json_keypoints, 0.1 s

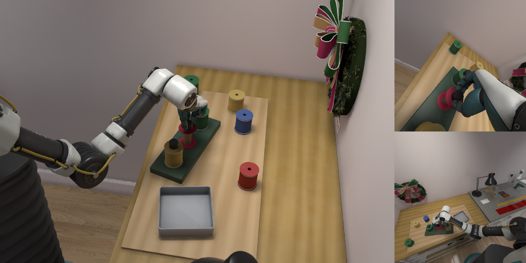R 584 -241 1000, 0 -1 -100, 91 41 -1, 22, tips 16 28 124, 24 65 125, 7 65 125, -10 43 56, -22 42 51. Base. Camera -198 -976 1945, 55 49 -67, 69 -73 3
{"arm": {"points": [584.2, -239.3, 1119.5, 564.9, -249.4, 999.7, 603.3, -231.9, 999.4], "thumb": [15.8, 28.0, 124.1], "index": [23.8, 64.9, 124.9], "middle": [6.5, 65.4, 124.8], "ring": [-10.0, 42.7, 55.6], "little": [-21.9, 41.9, 50.6]}, "base": [0.0, 0.0, 0.000]}

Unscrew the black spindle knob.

{"arm": {"points": [584.6, -240.8, 1119.9, 576.7, -251.7, 999.8, 593.0, -230.1, 999.9], "thumb": [15.9, 46.0, 118.1], "index": [22.8, 55.9, 121.9], "middle": [5.5, 58.4, 121.7], "ring": [-10.5, 42.2, 56.1], "little": [-21.5, 41.9, 50.5]}, "base": [0.1, 0.0, 0.000]}
